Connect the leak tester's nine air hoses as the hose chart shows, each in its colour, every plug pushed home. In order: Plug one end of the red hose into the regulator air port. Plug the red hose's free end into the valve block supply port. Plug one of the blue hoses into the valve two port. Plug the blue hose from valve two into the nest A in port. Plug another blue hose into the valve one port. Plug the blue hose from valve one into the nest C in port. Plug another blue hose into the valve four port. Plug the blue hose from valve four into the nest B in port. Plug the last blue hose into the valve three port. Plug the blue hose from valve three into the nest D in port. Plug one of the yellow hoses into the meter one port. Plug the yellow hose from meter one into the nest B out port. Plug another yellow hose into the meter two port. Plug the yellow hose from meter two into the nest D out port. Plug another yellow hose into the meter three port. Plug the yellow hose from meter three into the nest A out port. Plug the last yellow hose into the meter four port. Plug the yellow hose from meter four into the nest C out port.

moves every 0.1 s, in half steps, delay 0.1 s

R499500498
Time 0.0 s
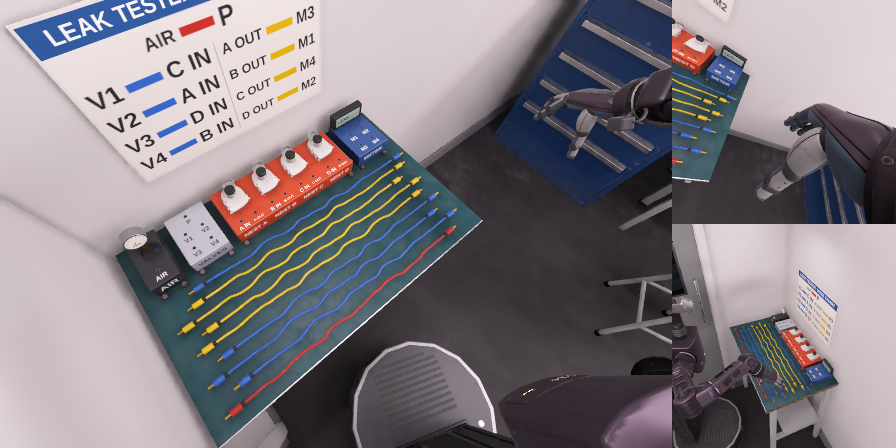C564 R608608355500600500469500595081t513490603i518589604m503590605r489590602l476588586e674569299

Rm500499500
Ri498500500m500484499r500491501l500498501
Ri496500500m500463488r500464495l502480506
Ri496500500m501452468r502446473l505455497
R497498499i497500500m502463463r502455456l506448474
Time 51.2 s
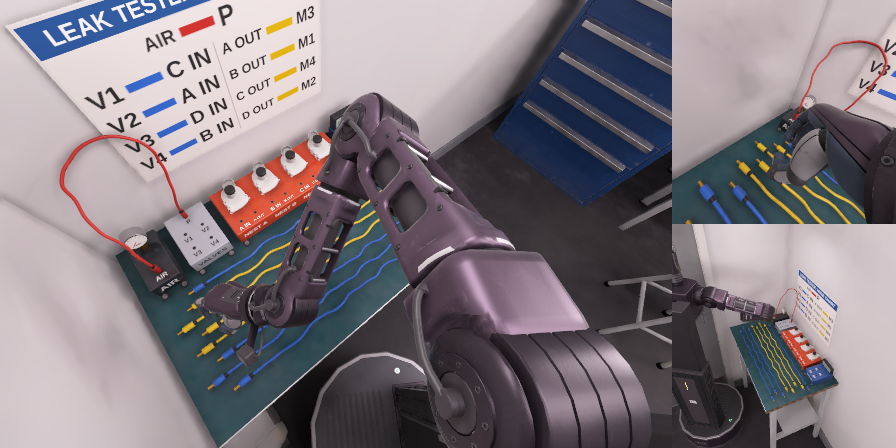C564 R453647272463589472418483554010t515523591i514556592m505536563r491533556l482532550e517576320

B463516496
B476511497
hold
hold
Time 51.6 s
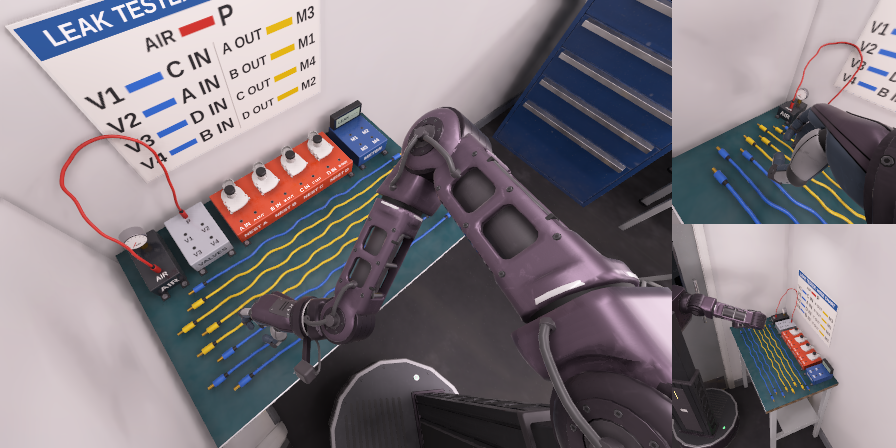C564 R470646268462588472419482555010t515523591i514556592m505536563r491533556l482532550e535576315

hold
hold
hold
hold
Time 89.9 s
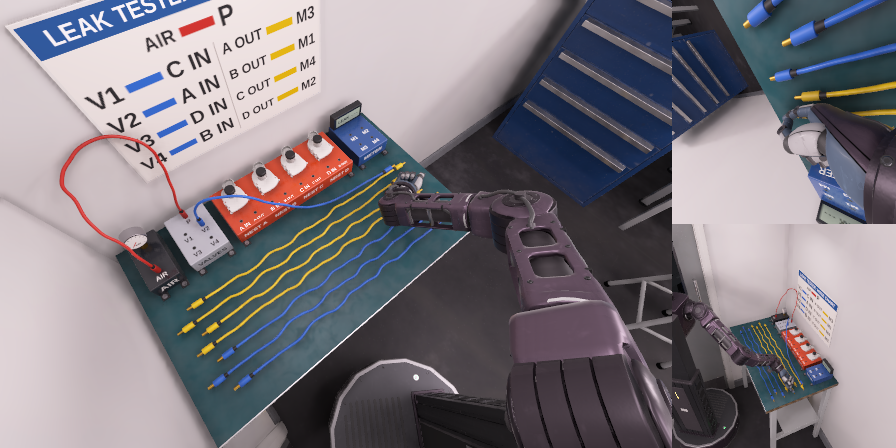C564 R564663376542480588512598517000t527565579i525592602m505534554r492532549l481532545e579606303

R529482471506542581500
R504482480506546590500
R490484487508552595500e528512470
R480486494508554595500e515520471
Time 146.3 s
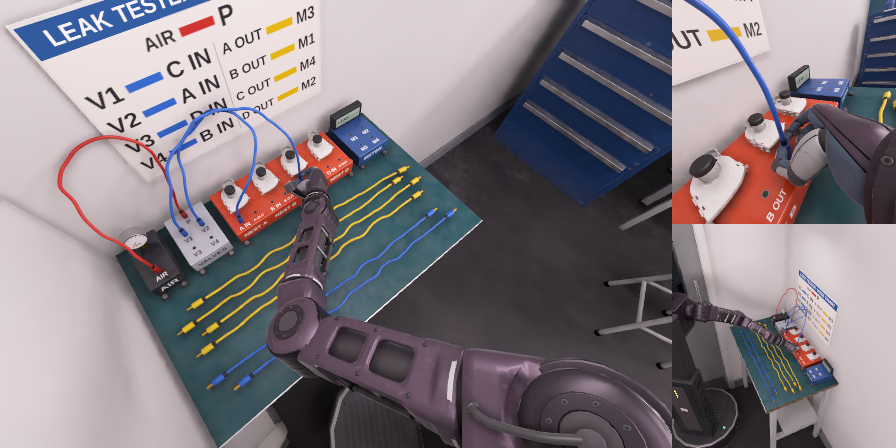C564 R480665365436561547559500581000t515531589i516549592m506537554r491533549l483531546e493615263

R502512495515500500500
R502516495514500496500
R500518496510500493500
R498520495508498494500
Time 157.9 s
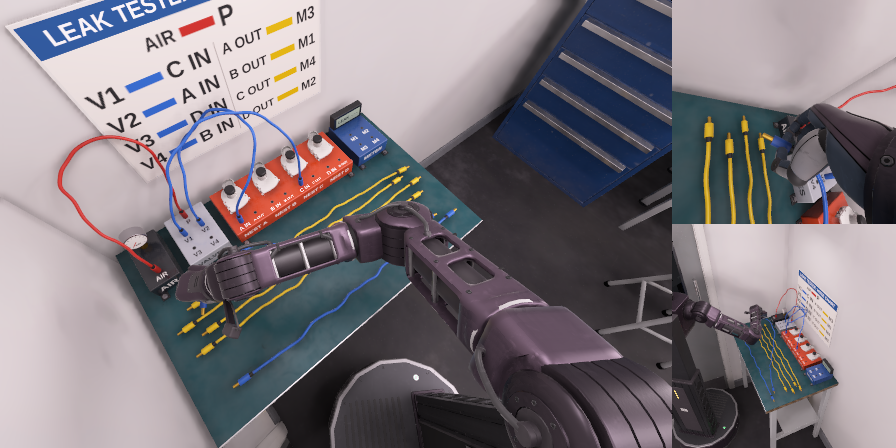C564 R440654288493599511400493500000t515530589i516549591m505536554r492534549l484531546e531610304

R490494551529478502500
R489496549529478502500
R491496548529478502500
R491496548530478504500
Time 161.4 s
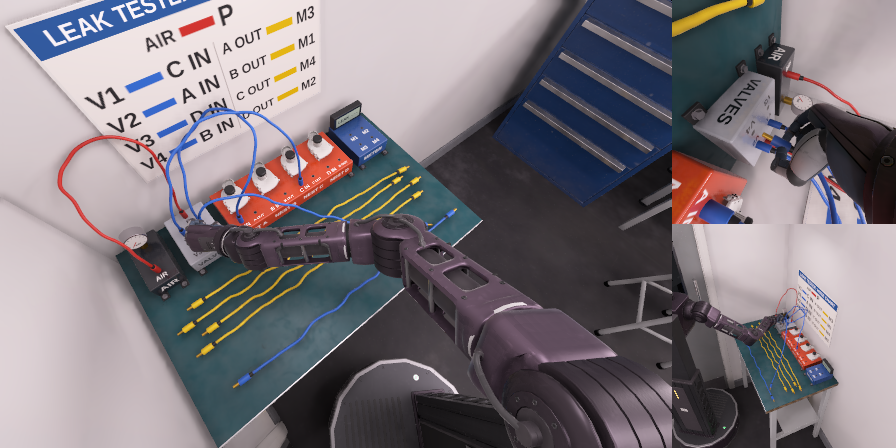C564 R430659327464550579409500459000t516530589i516549591m505536554r492534549l484531546e530616299

hold
hold
hold
hold
hold
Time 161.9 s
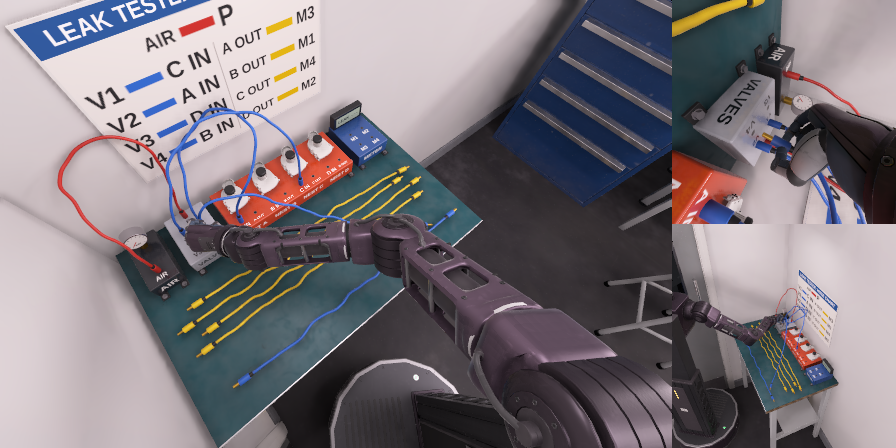C564 R430659327464550579409500459000t516530589i516549591m505536554r492534549l484531546e530616299

hold
hold
hold
hold
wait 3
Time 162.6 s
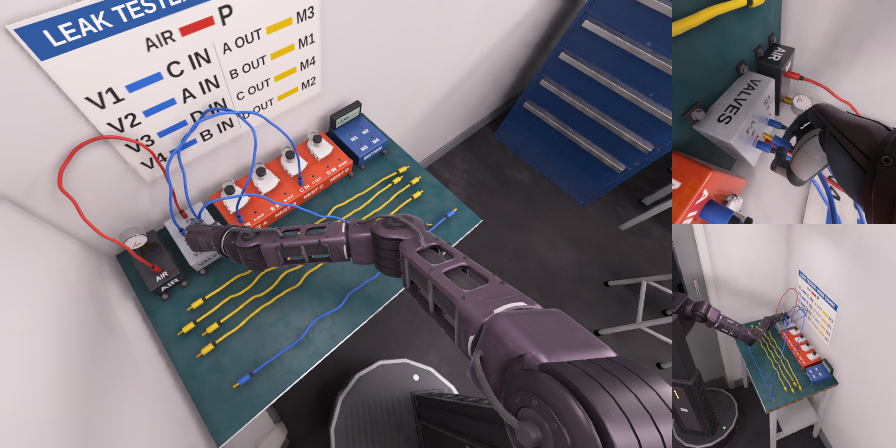C564 R430659327464550579409500459000t516530589i516549591m505536554r492534549l484531546e530616299

hold
hold
hold
hold
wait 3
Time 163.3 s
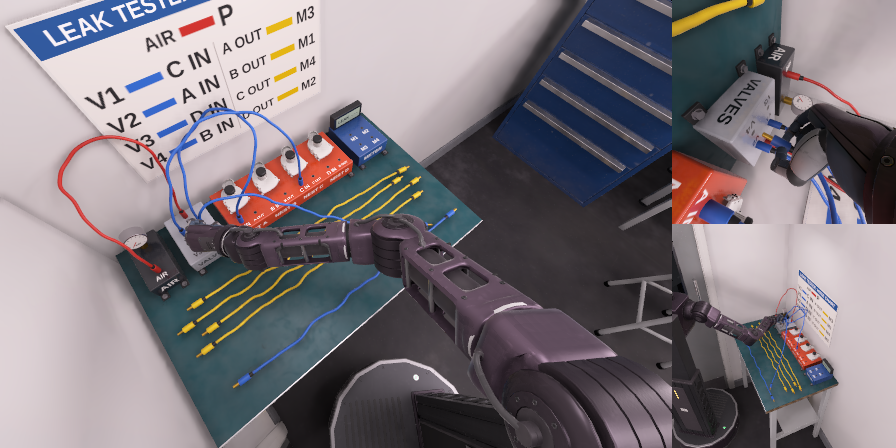C564 R430659327464550579409500459000t516530589i516549591m505536554r492534549l484531546e530616299

hold
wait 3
R501504497508500503500
R501508497517500508500
R503510497520500511500
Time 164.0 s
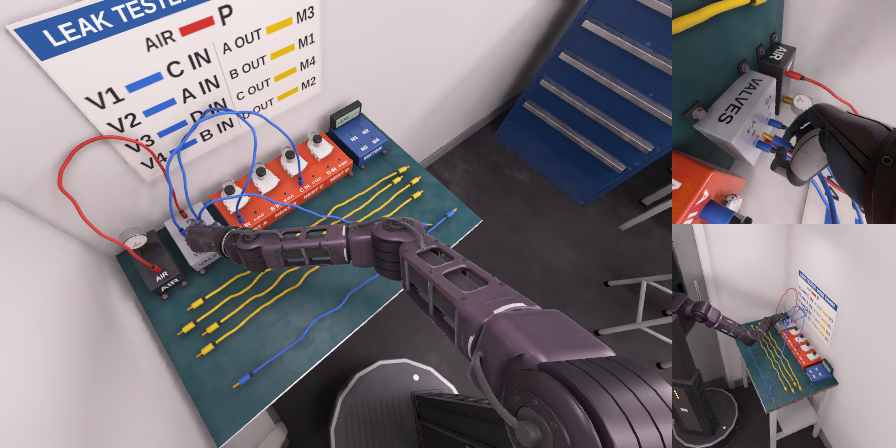C564 R430660327463545581409500459000t516530589i516549591m505536554r492534549l484531546e530619296

R503510497518500510500
R504512498511502506500
R502516499
R501512497
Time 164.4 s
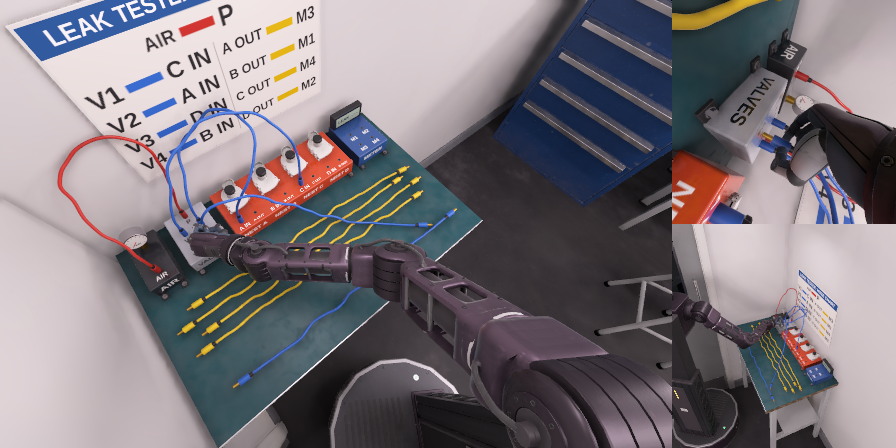C564 R430662327462536585409500459000t516530589i516549591m505536554r492534549l484531546e531624291

R501506497
hold
hold
hold
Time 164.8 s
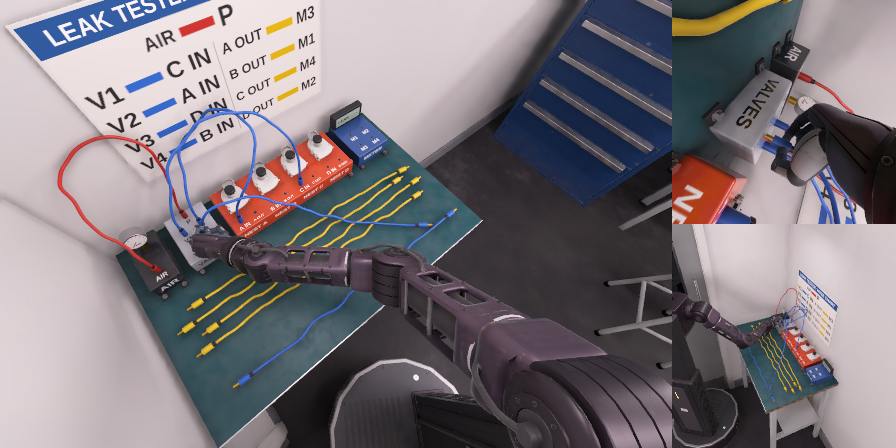C564 R430663327462536585409499459000t515530589i516549591m505536554r492534549l484531546e530626289

R501504497492500497500
R503508497483498497500
R504510498477498502500
R504514500476500505500
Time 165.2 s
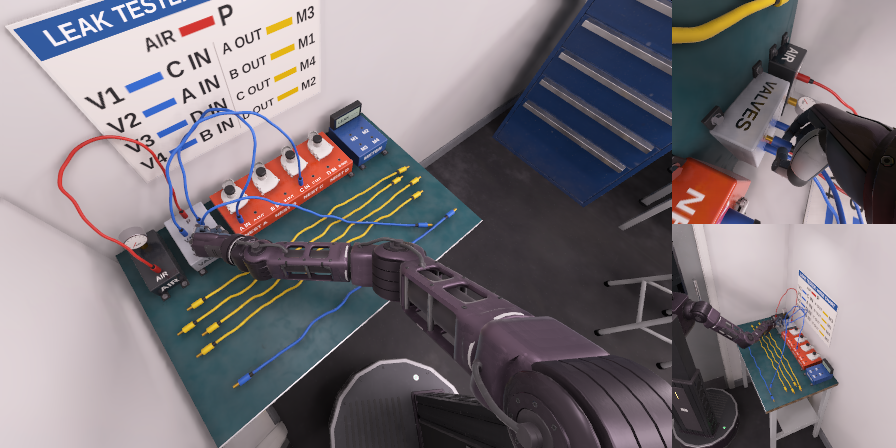C564 R430664327461543582409497459000t515530589i516549591m505536554r492534549l484531546e530624291

R502512499482500508500
R501516497492500510500
R501520497501500513500
R503524497508502512500
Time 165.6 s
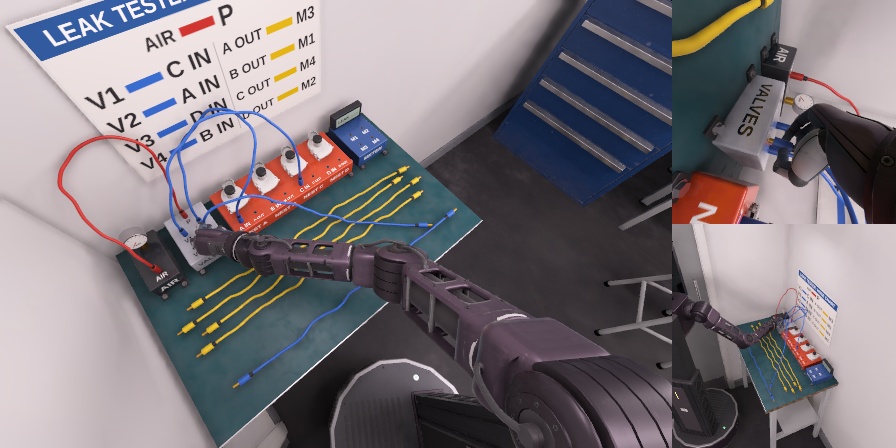C564 R430665327457546578410485459000t513531589i515549591m505536554r492534549l484531546e531627288

R504526498507502506500
R504524498
hold
hold
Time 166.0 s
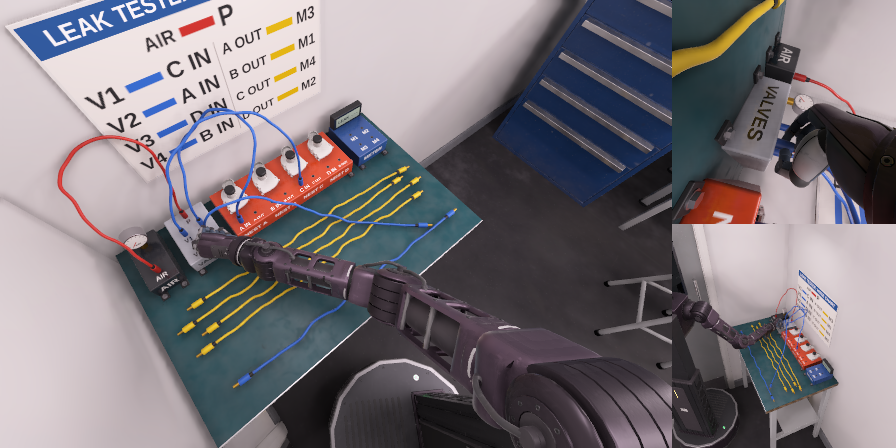C564 R430667327456543579410483459000t511531588i516549591m505536554r492534549l484531546e530631282

hold
R503508501t504491503i499503500m500500508r500500508l499501502
R504504498501500497500t505489503i499509500r499500509
R507500490504500489500t505488503i498509500r499500509
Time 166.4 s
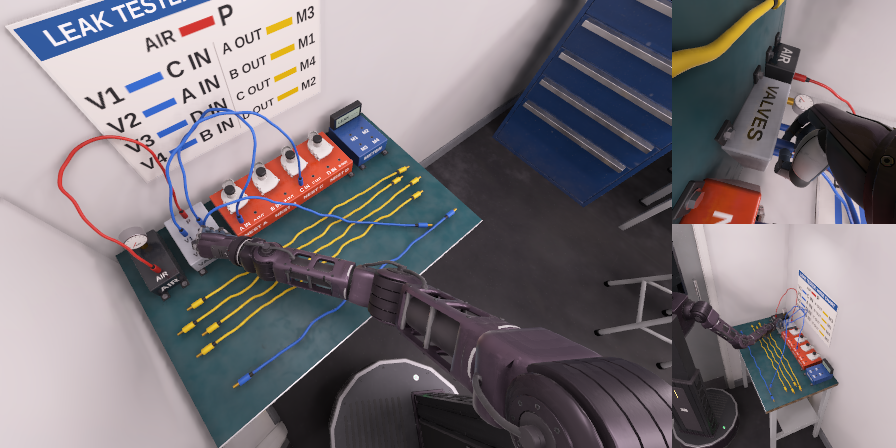C564 R431667327457543579410484460005t514527590i515553591m505536559r492534554l483532548e531631282

R512490479506500484500t502494501i499507500m500501503
R523480459506504480500t499501500i500501501m500501502r500500501l500500501
R536470440503510479500i500498500r500500499e532472545
R551460433499518487500i500497500e538486526
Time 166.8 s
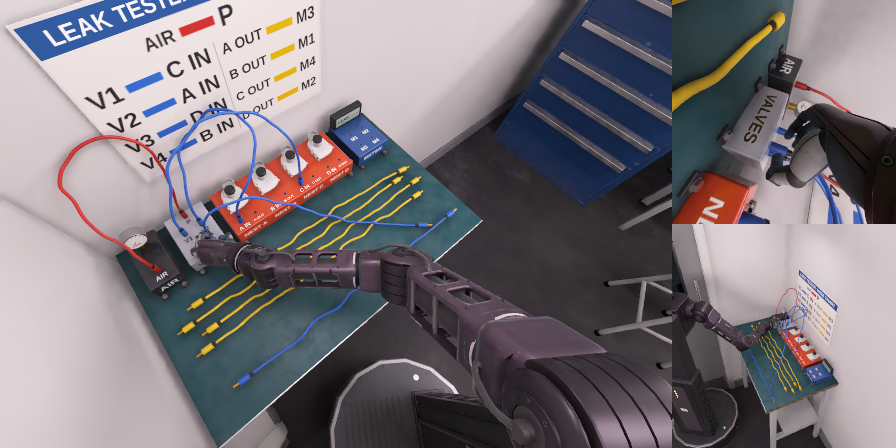C564 R434665321464545582408496461014t515521591i514558592m505537562r491534558l482532549e535627289

R562452439495526498500r500500498l500501501e544504504
R576452463495532502500e549514493
R586458487493536503500i500499500
R593464506493538503500
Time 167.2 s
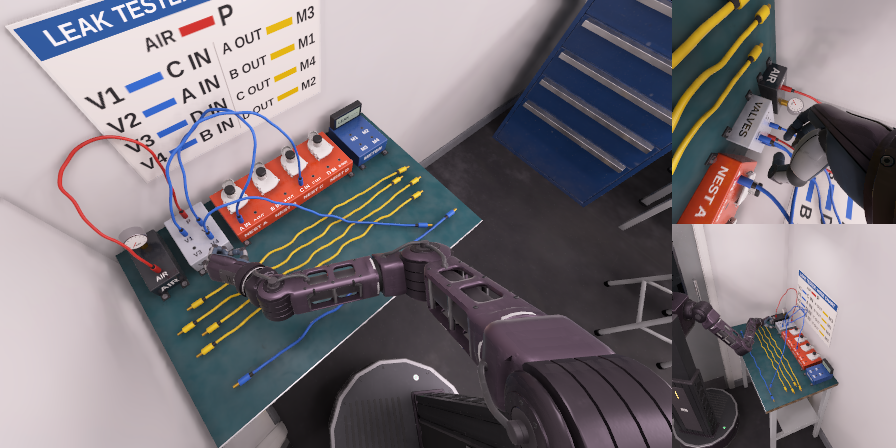C564 R449656311480548585402497479011t515523591i514556592m505537563r491534556l482533550e544626292

R595468516495538504500
R594474523495538504500
R591478526494538505500e554522464
R589484525493538503500e551540433
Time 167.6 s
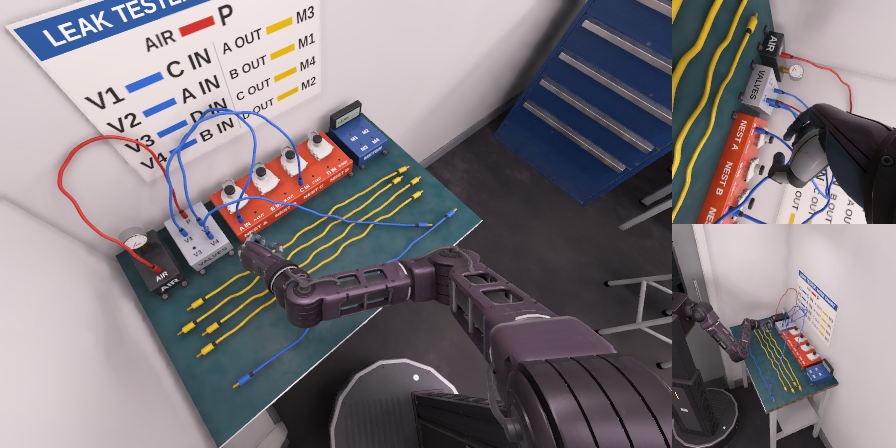C564 R469650315501553585400493506011t515523591i514556592m505537563r491534556l482533550e556628290

R588488524495538502500e542546413
R586494524495538504500e530542412
R584498525495538504500e520536414
R582500526495538502500e512526426
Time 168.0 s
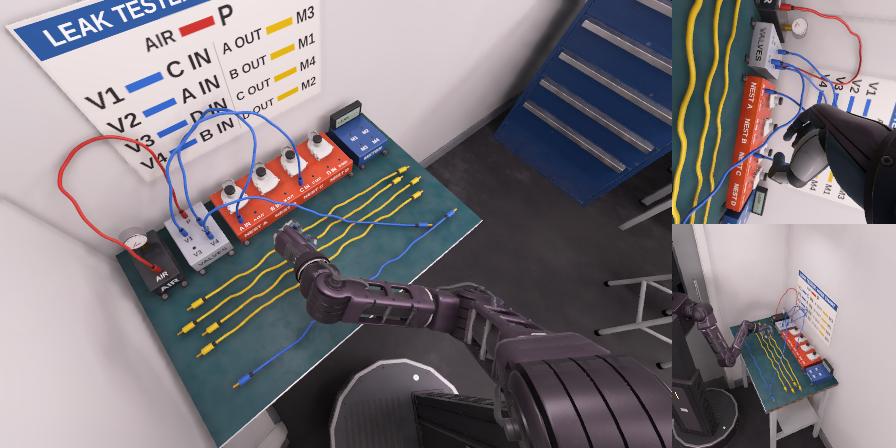C564 R490648321523558578407491535011t515523591i514556592m505537563r491534556l482533550e566638270

R580502525495538502500
R579506523495538502500
R579508523495538502500
R576508522495538502500e500510461
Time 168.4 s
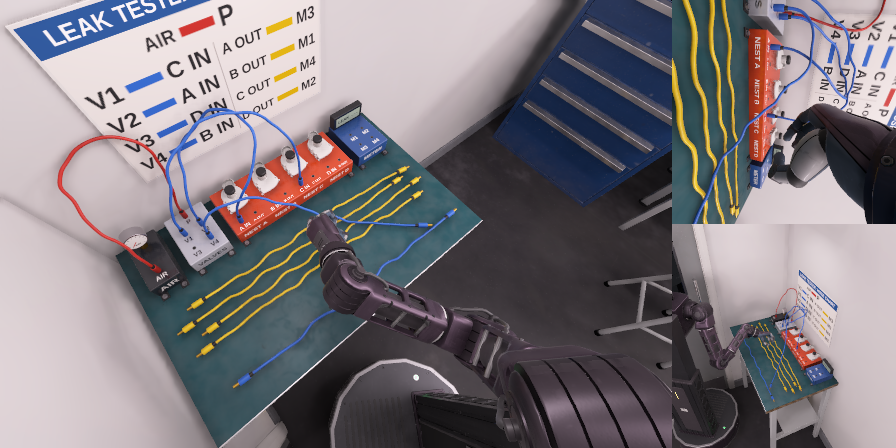C564 R505649325539562568418491556011t515523591i514556592m505537563r491534556l482533550e569639263

R574508523495538504500e481518445
R572510522494536505500e469518442
R572512522493536503500e463516449
R574514523495536502500e457512458
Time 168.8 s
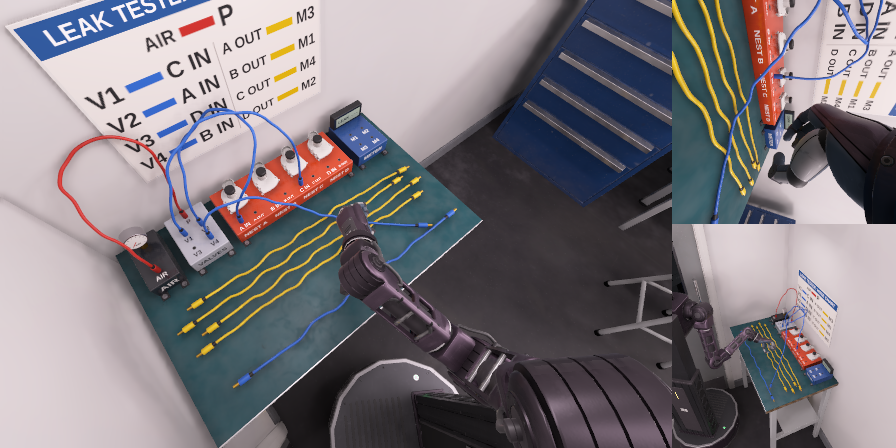C564 R522651330553567552436492576011t515523591i514556592m505537563r491534556l482533550e566642253

R574516523495536502500e463508473
R574518523493536503500e468504488
R574518523493536503500e465504496
R574524523495538502500e456504496
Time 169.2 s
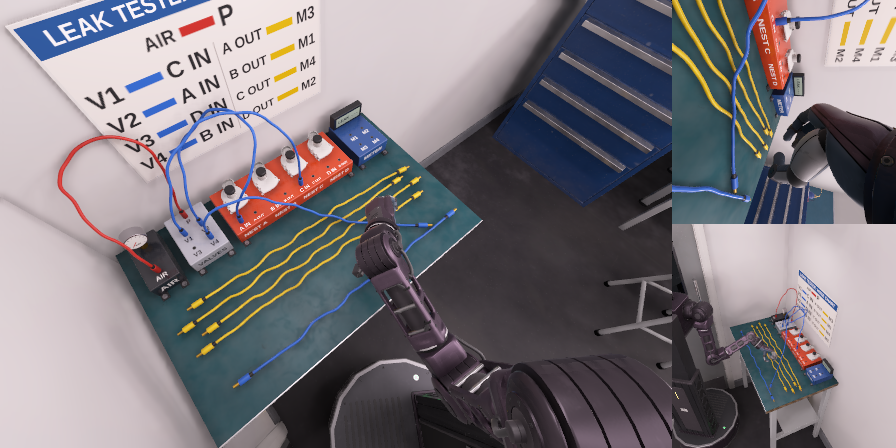C564 R538655334563571533458495591011t515523591i514556592m505537563r491534556l482533550e559644247

R574532523495536502500e447502500
R572544522495536502500e452500506
R566554520495532502500e475498518
R556552516495526502500
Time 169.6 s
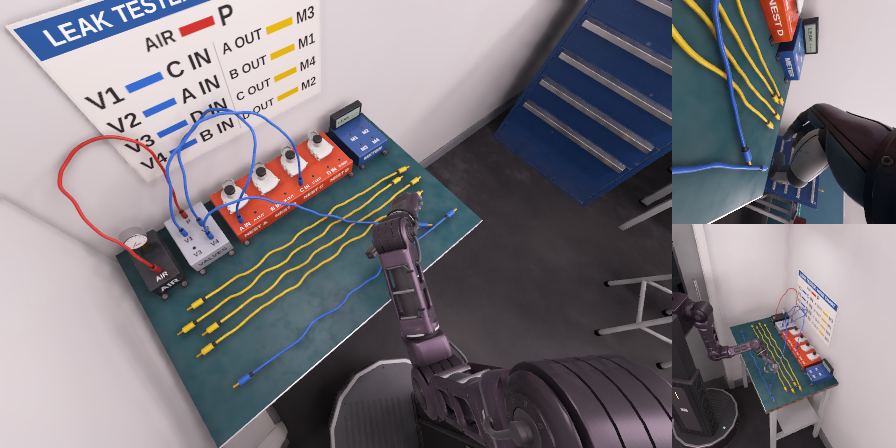C564 R556664339567573510486499599011t515523591i514556592m505537563r491534556l482533550e549644249

R541542512497520503500
R520522506
R507508501500504500500
hold
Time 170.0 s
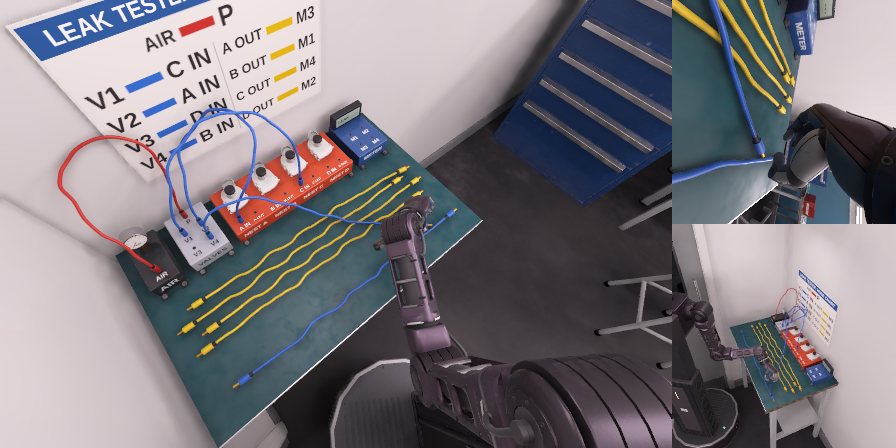C564 R562670341567575503495501600011t515523591i514556592m505537563r491534556l482533550e549644251

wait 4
R497500499
hold
hold
hold
R501518497502498499500
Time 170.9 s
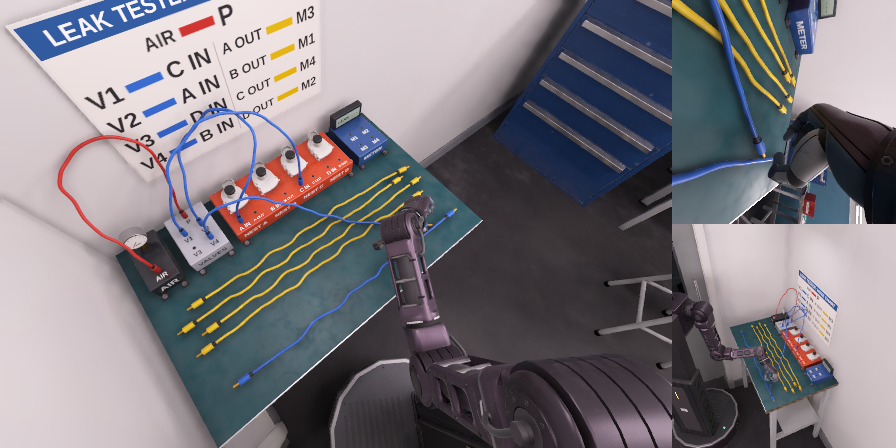C564 R561671341567575502495501600011t515523591i514556592m505537563r491534556l482533550e549644252

R505538498
R505546498
R502542499
R499526498
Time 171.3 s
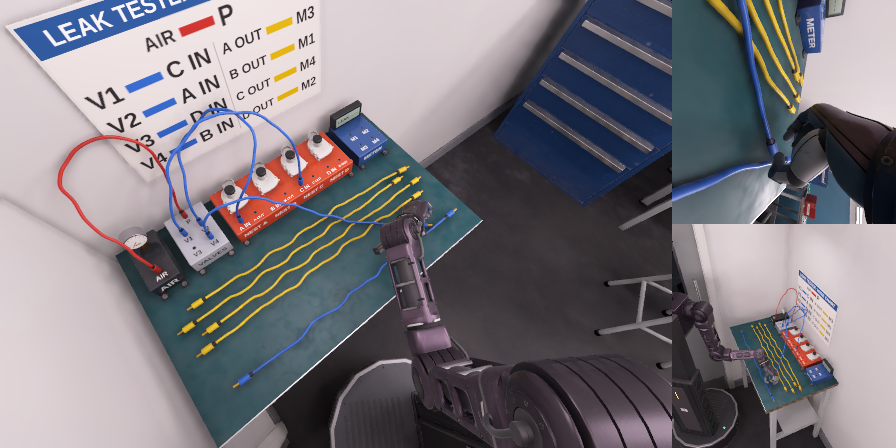C564 R562677341567574503494500600011t515523591i514556592m505537563r491534556l482533550e550644251

hold
hold
Rt501500499
Rt501504499i501495500
R499502498t501504500
